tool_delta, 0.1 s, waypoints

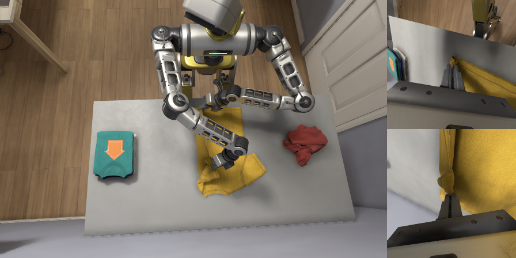R 135 1016 97, -36 88 -30, 82 45 35, 3. L 85 1048 394, -59 81 -3, 81 59 4, 4. Base. Camera 1902, 4 96 26, 100 -4 0

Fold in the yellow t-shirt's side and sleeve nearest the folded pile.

R496521512506500490498 L500508504508500500497 B500500500
